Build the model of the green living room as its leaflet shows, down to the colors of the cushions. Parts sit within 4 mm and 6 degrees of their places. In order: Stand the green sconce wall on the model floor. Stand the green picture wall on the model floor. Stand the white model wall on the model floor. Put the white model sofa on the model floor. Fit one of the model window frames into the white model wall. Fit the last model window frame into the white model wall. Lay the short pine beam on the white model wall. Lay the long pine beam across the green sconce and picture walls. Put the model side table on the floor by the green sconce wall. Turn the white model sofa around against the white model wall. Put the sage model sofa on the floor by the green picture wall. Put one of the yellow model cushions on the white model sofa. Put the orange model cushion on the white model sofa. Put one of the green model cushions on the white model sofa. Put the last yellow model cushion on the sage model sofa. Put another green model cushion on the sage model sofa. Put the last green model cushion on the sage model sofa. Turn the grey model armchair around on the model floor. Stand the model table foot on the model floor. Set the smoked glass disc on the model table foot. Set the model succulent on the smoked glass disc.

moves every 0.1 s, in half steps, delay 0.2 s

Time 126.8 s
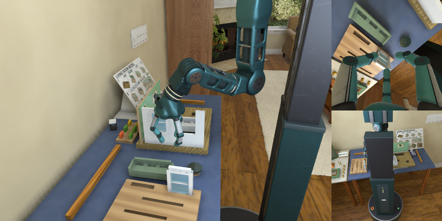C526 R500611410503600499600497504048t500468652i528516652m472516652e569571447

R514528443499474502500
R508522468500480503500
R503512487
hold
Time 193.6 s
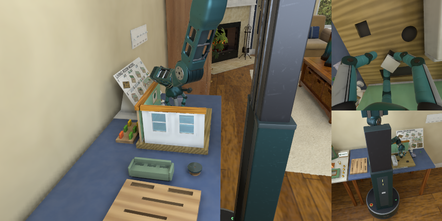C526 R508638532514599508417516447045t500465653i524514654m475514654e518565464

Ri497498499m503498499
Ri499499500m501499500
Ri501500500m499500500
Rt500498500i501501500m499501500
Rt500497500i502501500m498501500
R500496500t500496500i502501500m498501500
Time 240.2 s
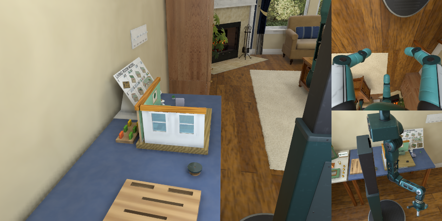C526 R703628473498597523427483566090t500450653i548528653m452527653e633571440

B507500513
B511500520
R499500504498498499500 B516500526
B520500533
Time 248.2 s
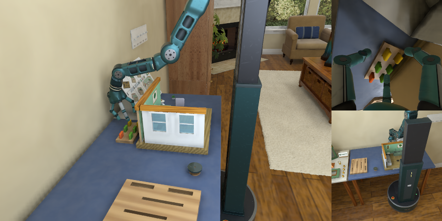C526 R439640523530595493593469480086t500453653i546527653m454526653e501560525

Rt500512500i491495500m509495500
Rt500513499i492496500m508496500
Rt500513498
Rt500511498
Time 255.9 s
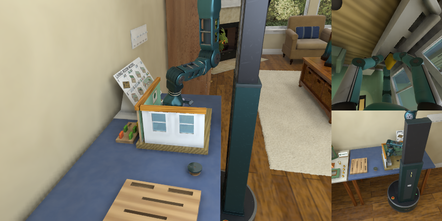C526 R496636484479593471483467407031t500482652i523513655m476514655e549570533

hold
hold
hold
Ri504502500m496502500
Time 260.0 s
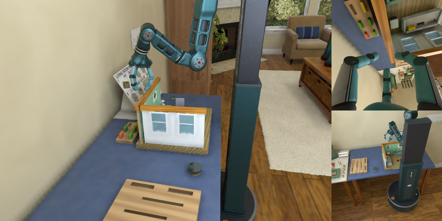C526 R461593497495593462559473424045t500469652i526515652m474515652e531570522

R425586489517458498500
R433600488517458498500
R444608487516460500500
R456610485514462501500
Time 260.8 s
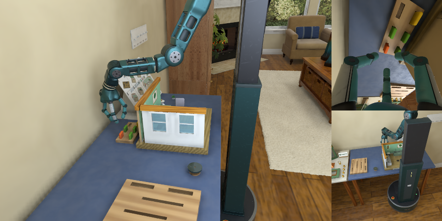C526 R432634494516598492593482469045t500469652i526515652m474515652e501559513

R505532497503488502500
hold
R503502500
hold
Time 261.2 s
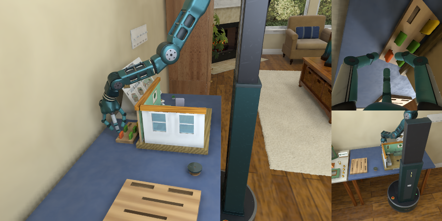C526 R433641494516599496596483479045t500469652i526515652m474515652e499557511

hold
R501510498
R500522497
R500528497
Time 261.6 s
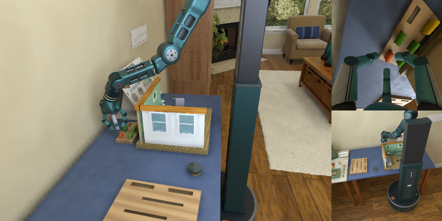C526 R433642494516599496596484478045t500469652i526515652m474515652e499558511

R500528500
R500522500
R500514500
R500508500
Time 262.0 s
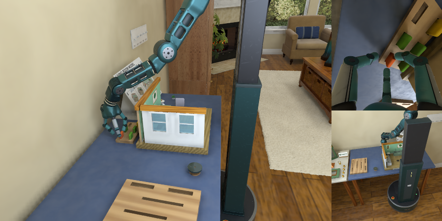C526 R433648493516599496596483478045t500469652i526515652m474515652e495554510

hold
hold
Ri496498500m504498500
Ri497498501m503498501
Ri497498501m503498501
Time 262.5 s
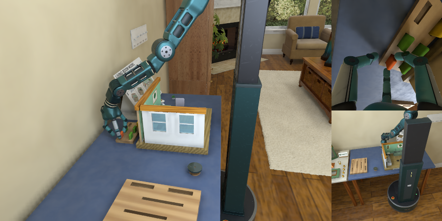C526 R433649493516599496596484478045t500469652i526515652m474515652e494554509

Ri497498501m503498501
hold
Ri497498501m503498501
hold
Ri496498500m504498500
hold
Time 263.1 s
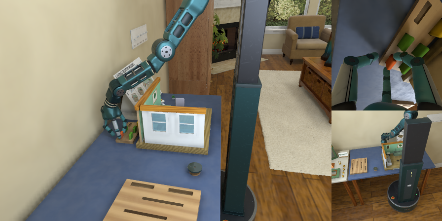C526 R433649493516599496596484478041t500469652i524514655m476514655e494554509

hold
R500496500
R500494500
R500490500
R500486500
R500482500
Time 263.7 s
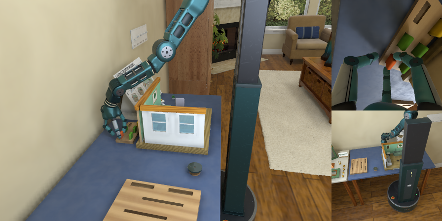C526 R433648493516599496596484478040t500469652i524514656m476514655e495555510

R500484500
R502490501
hold
hold
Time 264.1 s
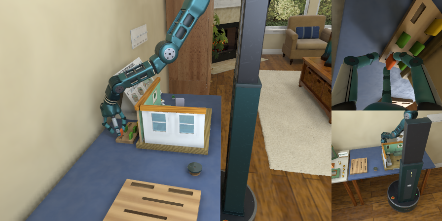C526 R433645493516599496596484478040t500469652i524514655m476514655e497556510

hold
R497480500500510500500
R494458501501520498500
R490434500500528500500
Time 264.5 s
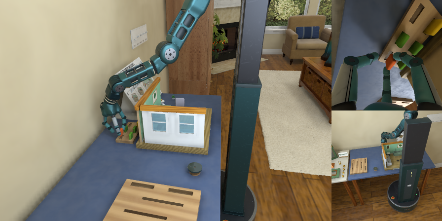C526 R433643494516599496596484475040t500469652i523513655m477513655e498557511

R486412499498536499500
R480392500497544500500
R473376502499550502500
R475370503498552503500
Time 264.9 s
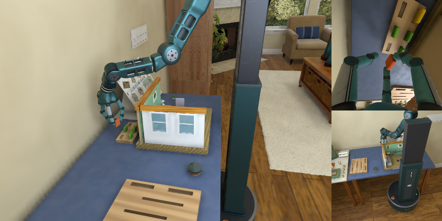C526 R430627493514599491588483455040t500469652i523513655m477513655e500558511

R478372503498550503500
R480384502498544503500
R484400500499538504500
R489426501499530502500
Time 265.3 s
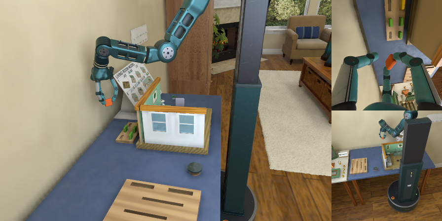C526 R425600494506599485565485426040t500469652i523513655m477513655e495555510

R492450501500520500500
R494474501500510500500
hold
hold
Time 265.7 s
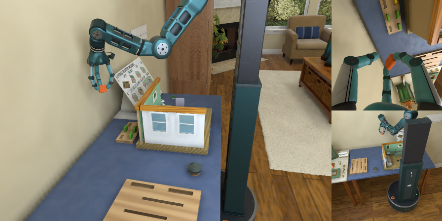C526 R423585494501599484550485415039t500469652i523513655m477513655e490550508

B499500500
B493500501
B482500502
B469500503
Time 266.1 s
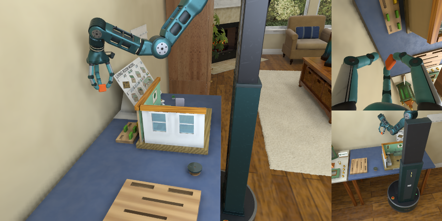C526 R423585494501599483549485414039t500469652i523513655m477513655e490550507

B457500504
B448500505
R510494497 B442500505
B439500506
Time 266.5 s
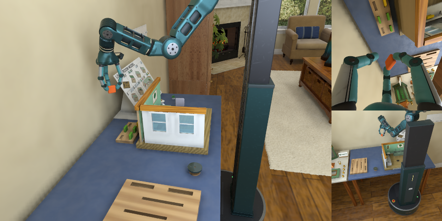C526 R437585489502599483550485415039t500469652i523513655m477513655e501550504

B439500506
B442500506
B448500505
B456500504
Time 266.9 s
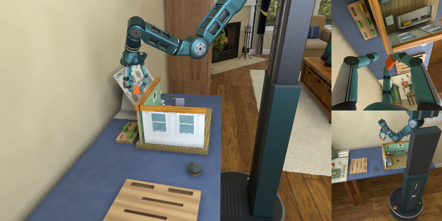C526 R465585481501599484552485416039t500469652i523513655m477513655e527550497

B466500503
B478500502
hold
hold
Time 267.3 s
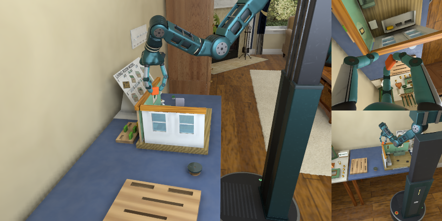C526 R484584475501599484553486416039t500469652i523513655m478513655e549550492

hold
hold
hold
hold
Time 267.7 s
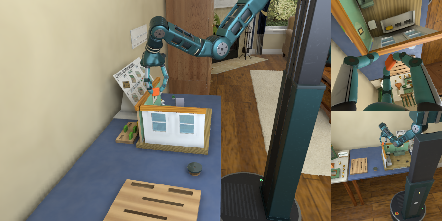C526 R482585476502599484553485416038t500469652i522513655m478513655e549550492

hold
hold
hold
hold
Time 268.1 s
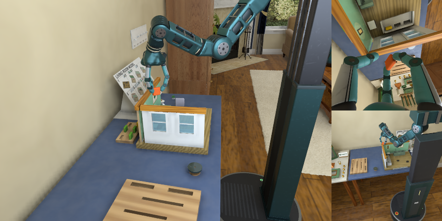C526 R484585475501599484553485416038t500469652i522513655m478513655e549550492

R511510511500508500500
R527522524499520502500
R543538536497530500500
R553554542497538500500
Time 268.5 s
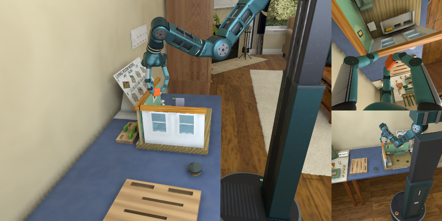C526 R485587477501599483549485414038t500469652i522513655m478513655e550550492

R558574536496546502500
R558588523494548501500
R558598507494546501500
R555602495496544502500
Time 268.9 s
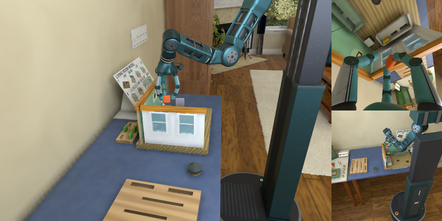C526 R496600485494598481520483404038t500469652i522513655m478513655e561559498

R545598485498540503500
R533590480499534504500
R518572481502524504500
R504550485503514502500
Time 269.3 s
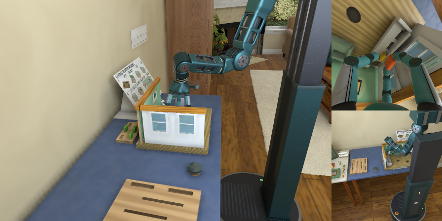C526 R508624483485597482487480403038t500469652i522513655m478513655e575566501

R497524490502506501500
R500508497
hold
hold
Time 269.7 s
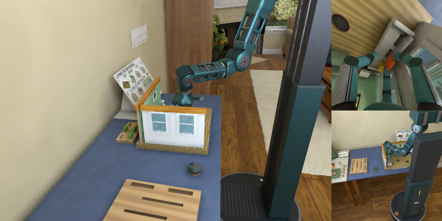C526 R508632481483597484480481404038t500469652i522513655m478513655e575566500

R500510503
R499520502498500499500
R500518500
R500512500
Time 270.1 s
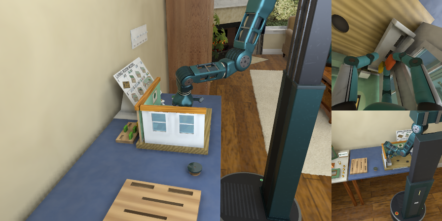C526 R508633481483597484481481404038t500469652i522513655m478513655e575566500

R503508500501498498500
R503504500
R501504498498500496500
R498506499498500493500
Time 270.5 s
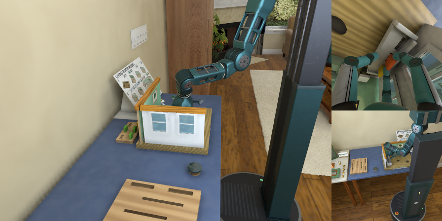C526 R509636481484597484481481404038t500469652i522513655m478513655e574565499

hold
hold
hold
hold
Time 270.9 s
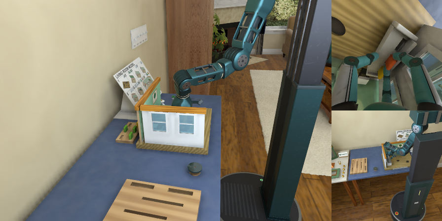C526 R508637481487598483480481404039t500469652i523513655m477513655e572565499

Ri498499499m502499499
Ri499500500m501500500
Rt500499500i501500500m500500499
Rt500498500i501501500m499500500
Rt500497500i502501500m498501500
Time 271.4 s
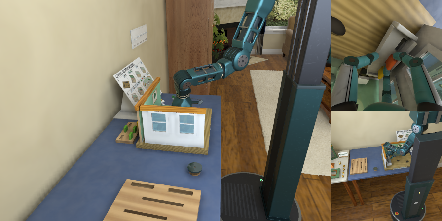C526 R508637481487598483480481404041t500469652i523514656m476514656e572565499

R500498500t500497500i503502500m498501500
R500484503t500497500i505503499m496502499
R502470507t500499500m496502499
R503464510t500502500
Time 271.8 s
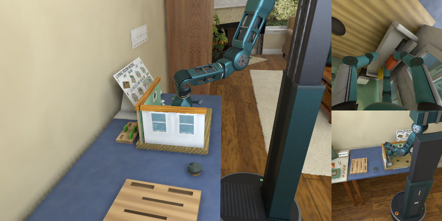C526 R509636481487598483481481404045t500467652i525514655m474515655e572565499

R503468510t500503500i502501499
R501480506t500504500m500500499
Rt500502500i499499498m501499498
hold
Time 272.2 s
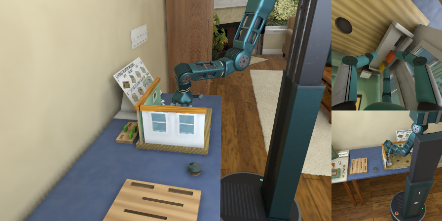C526 R509629483487598483480481404050t500468652i529517654m471517654e574565500

Ri498499499m501499499
R500498500
R498484503499494502500
R494466508500486503500
R487448513501476506500
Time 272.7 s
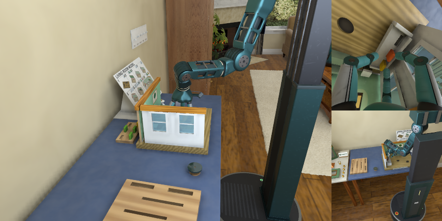C526 R509628483487598483481481404046t500469652i527516653m472516653e574566501

R478432518502470507500
R469416527504464508500
R462404529504458511500
R461402533504456511500
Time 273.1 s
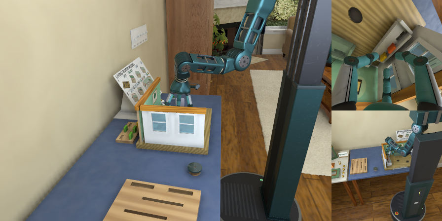C526 R505615486486597481501481402046t500469652i527516653m473516653e574566502

R464402533506458512500
R468414528506464512500
R473430525505470509500
R480446520503476505500
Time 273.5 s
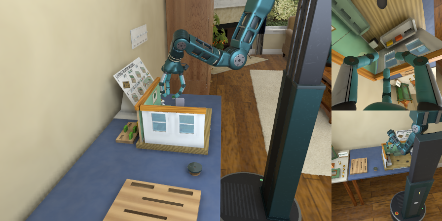C526 R498596492484597480530485406046t500469652i527516652m473516653e570564503

R487462513502484504500
R493482505500492503500
hold
R500500500
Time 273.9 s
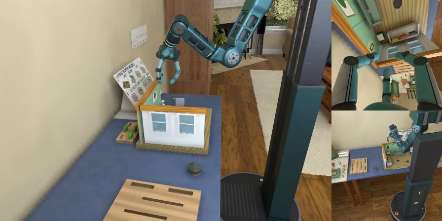C526 R493583497483596480548490413046t500469652i527516652m473516653e565562504

hold
hold
B507500500
B519500499
B531500498
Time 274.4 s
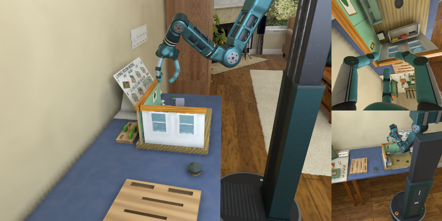C526 R493583497483596479549490413046t500469652i527516653m473516653e565562504

B542500497
B551500496
B558500496
B561500496
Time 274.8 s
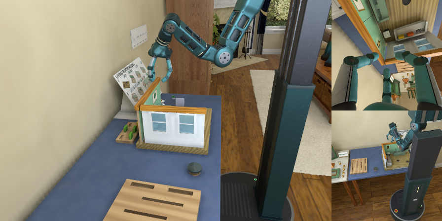C526 R481582499482596479549490413046t500469652i527516652m473516653e553562507

B562500496
B559500496
B554500497
B546500497
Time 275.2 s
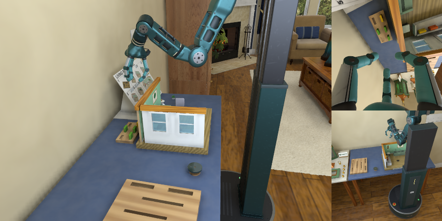C526 R454583506482596479548490413046t500469652i527516653m473516653e527562513

B536500498
B523500499
B511500499
hold
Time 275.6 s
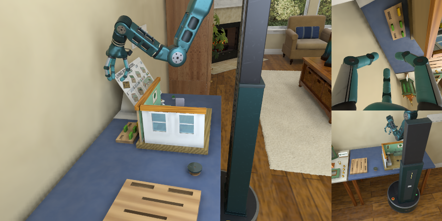C526 R433583512483596480547490412046t500469652i527516653m473516653e507562518

hold
hold
hold
hold
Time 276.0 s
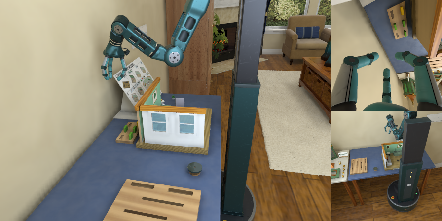C526 R432582513482596480547490412046t500469652i527516653m473516653e504562519

hold
hold
hold
R502518497501492498500
